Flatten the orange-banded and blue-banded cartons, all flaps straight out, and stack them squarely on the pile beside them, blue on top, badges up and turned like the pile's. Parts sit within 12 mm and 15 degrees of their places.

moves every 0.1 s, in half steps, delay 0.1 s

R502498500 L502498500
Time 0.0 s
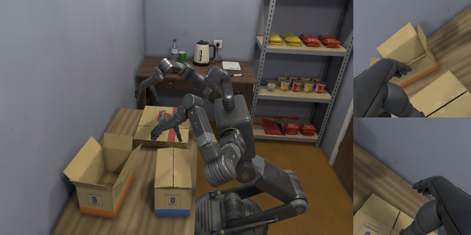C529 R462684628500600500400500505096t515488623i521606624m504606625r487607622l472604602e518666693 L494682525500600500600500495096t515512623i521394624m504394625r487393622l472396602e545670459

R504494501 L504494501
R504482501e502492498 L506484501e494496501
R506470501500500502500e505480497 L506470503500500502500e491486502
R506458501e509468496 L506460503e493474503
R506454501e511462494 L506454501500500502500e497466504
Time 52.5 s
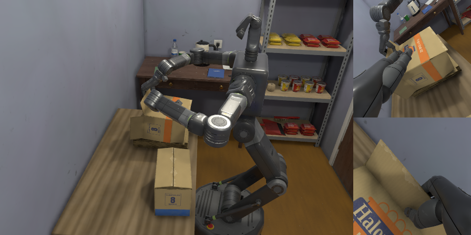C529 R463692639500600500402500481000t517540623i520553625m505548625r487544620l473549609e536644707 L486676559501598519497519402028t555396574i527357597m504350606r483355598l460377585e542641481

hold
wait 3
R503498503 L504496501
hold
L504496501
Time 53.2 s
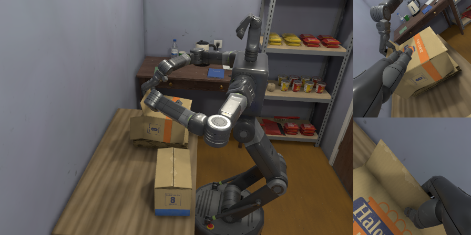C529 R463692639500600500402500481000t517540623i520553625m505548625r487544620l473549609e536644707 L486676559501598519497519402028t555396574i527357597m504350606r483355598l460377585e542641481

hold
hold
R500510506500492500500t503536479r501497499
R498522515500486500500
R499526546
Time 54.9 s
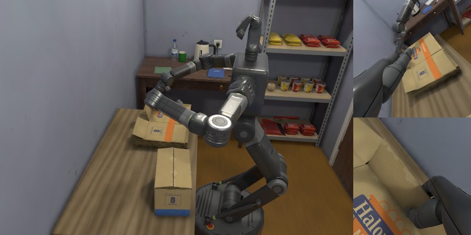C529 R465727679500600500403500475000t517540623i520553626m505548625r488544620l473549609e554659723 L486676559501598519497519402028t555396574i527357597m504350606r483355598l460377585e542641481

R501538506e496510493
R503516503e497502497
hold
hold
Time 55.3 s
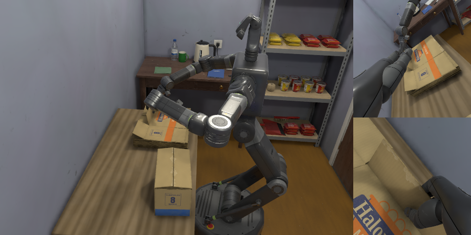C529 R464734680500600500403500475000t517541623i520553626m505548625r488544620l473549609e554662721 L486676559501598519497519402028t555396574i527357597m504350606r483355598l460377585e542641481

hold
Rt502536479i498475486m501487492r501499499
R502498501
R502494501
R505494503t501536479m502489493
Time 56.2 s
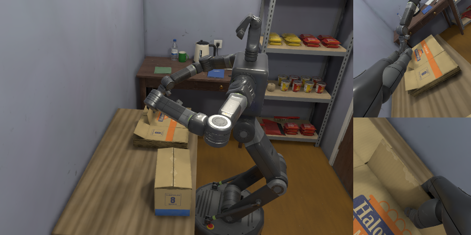C529 R466734680500600500403500475000t517541623i522554626m502548625r488544621l473549609e555662722 L486676559501598519497519402028t555396574i527357597m504349606r483355598l460377585e542641481

Rm501487492 Lm500497496
Rm499483488r500499500
hold
Rm501487492
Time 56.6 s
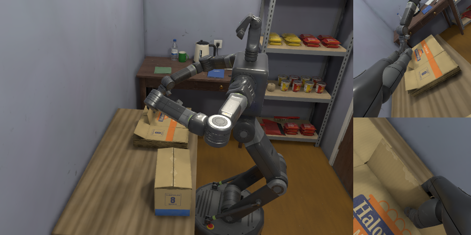C529 R466734680500600500403500475000t518541623i522554626m505548625r488544621l473549609e555662722 L486676559501598519497519402028t555396574i527357597m504349606r483355598l460377585e542641481

Rt499528486i497480491m501491495
Rt499510496i499493497m501497498
Rt500499500i500501500m501500500r500501500
Rt500499500i500501500m501501500r500502500l500502500
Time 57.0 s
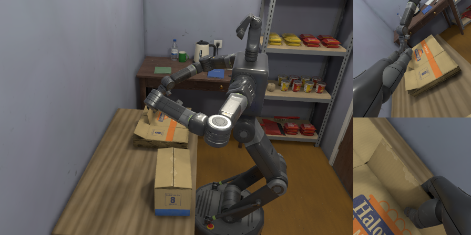C529 R466734680500600500403500475000t518540623i522554626m502548625r488544621l473549609e555662722 L486676559501598519497519402028t555396574i527357597m504349606r483355598l460377585e542641481

Rt500498500i500501500m500502500r500503500l500503500
Rt500498500i500502500m500502500r500503500l500504500
R502500501t499494500i500505499m500508500r500508500l500506500
Rt498487501i500512499m501514500r500520502l499514500
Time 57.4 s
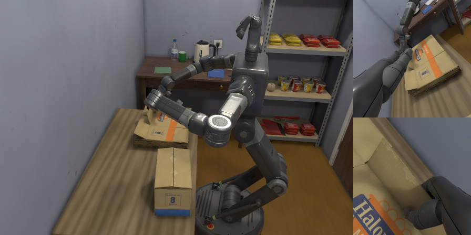C529 R466734680500600500403500475001t518538623i522557626m503551625r488547621l473552609e555662722 L486676559501598519497519402028t555396574i527357597m504349606r483355598l460377585e542641481

Rt498483501i499517498m500519500r500522501l500521500
Rt498485501i499514500r500516500l500518500
Rt499492500m500511500r500510499l500512500
Rt499497500i500502501r499506500l500506500
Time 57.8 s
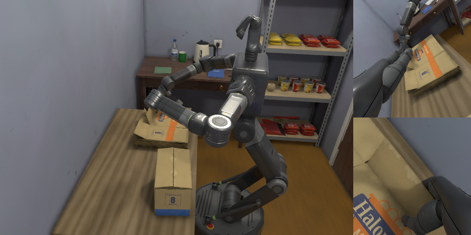C529 R466734680500600500403500475033t516522624i522573625m504569625r488569622l472571609e555662722 L486676559501598519497519402028t555396574i527357597m504349606r483355598l460377585e542641481

hold
Ri500499500
Rr500501500
hold
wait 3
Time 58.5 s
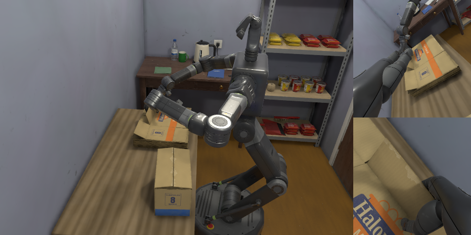C529 R466734680500600500403500475040t515519624i521574625m504574625r487575622l472577609e555662722 L486676559501598519497519402028t555396574i527357597m504349606r483355598l460377585e542641481

hold
R502496501
R502482501
R500468502
R492464502499510504500
R486470501500522508500
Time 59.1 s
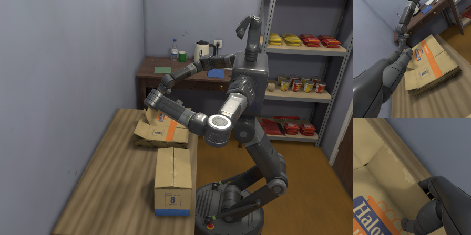C529 R466730680500600500403500475040t515519624i521574625m504574625r487575622l472577609e555661723 L486676559501598519497519402028t555396574i527357597m504349606r483355598l460377585e542641481

R480476501499532513500
R475478500500536515500
R473478500500538515500
R471482501499534513500
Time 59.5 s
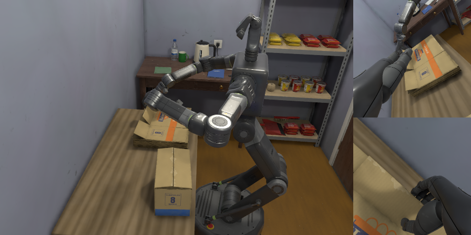C529 R460726681491600500400491498040t515519624i521574625m504574625r487575622l472577609e555662722 L486676559501598519497519402028t555396574i527357597m504349606r483355598l460377585e542641481

R460500506500522508500
R448522507501508504500e466508463
R452536508500502502500
R464538505
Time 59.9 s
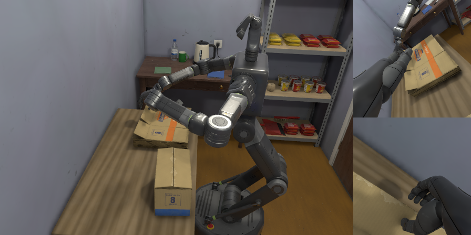C529 R451727681487599502402486511040t515519624i521574625m504574625r487575622l472577609e551665716 L486676559501598519497519402028t555396574i527357597m504349606r483355598l460377585e542641481

R480534503
R490526502
R499522504
R499518502
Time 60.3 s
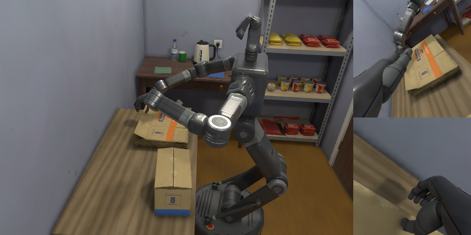C529 R447734682487599502402486511040t515519624i521574625m504574625r487575622l472577609e547668711 L486676559501598519497519402028t555396574i527357597m504349606r483355598l460377585e542641481

R499512502
hold
Rt500501501
hold
Rt501502501
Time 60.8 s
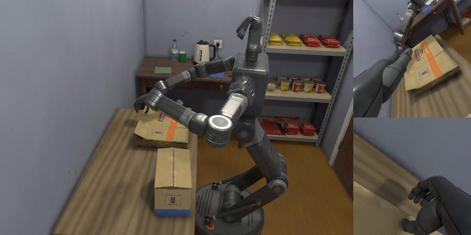C529 R446735682486599501402486511041t514518624i521574625m504574625r487575622l472577609e547669710 L486676559500598519497519402028t555396574i527357597m504349606r483355598l460377585e542641481

R503512503 Lt503502501i500501502
Lt519519512i498509511m500504503r500502502l500500501
Lt521548530i496521519m500514510r501510510l502503504
Lt500576545i495530523m500530517r503519515l506508510
Lt457591540i496529518m500538514r504525517l510515514
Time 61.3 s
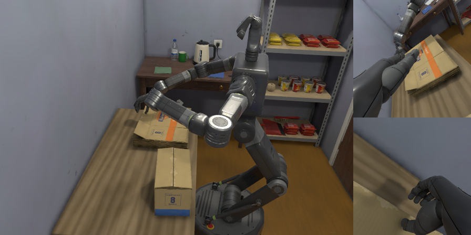C529 R447735682487599501402486511040t514519625i521574625m504574625r487575622l472577609e546669710 L486676559500598519497519402038t572413585i525365606m504355611r483358601l460377586e542641481

Rt502502500 Lt442573522m500529508r504527514l510515513
Lt457542506r502520509
Lt482520497l503505504
Lt491508498
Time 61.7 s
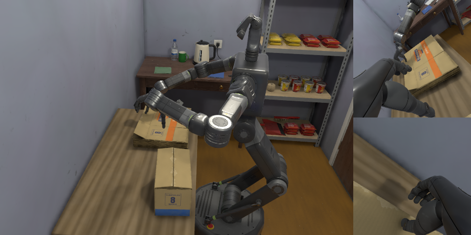C529 R447735682487599501402487511040t514519625i521574625m504574625r487575622l472577609e546669710 L486676559500598519497519402096t524504625i521394624m504393625r487389620l471394601e542641481

R501490496
R500454482
R492434452t501500500e485474498
R492446418t499499500e470482472
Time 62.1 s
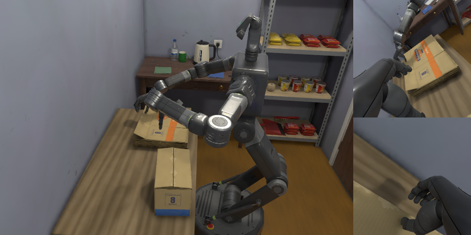C529 R446732680487599502402487511039t516521625i521574625m504574625r487575622l472577609e546668710 L486676559501598519497519402096t516512623i521395624m504393626r487393622l472396603e542641481

R491474391e462498448
R491484381e461506434
R490488385e459504428
R490488385e462502423
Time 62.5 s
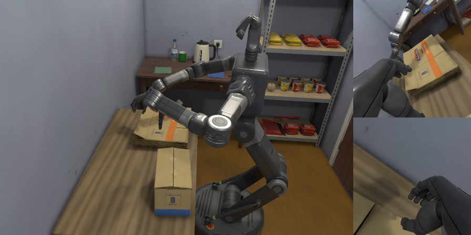C529 R444724660486599502402486511039t515520625i521574625m504574625r487575622l472577609e539666702 L486676559501598519497519402096t515512623i521395624m504393626r487393622l472396603e543641481

R489490389e465502418
R488490387e467502409
R493510407e479506417
R497542437e491518430
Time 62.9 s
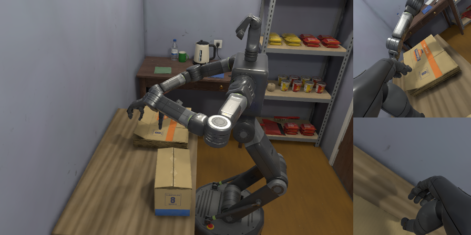C529 R441723637486599502402486511039t515520625i521574625m504574625r487575622l472577609e532666685 L486676559501598519497519402096t515512623i521395624m504393626r487393622l472396603e542641481

R500558473
R502552493
R502532500
R502526501
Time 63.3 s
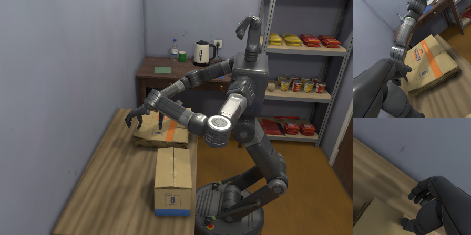C529 R441732628486599502402486511039t515520625i521574625m504574625r487575622l472577609e532670675 L486676559501598519497519402096t515512623i521395624m504393626r487393622l472396603e542641481

R502516501
hold
R503486503t501499500
R501440504
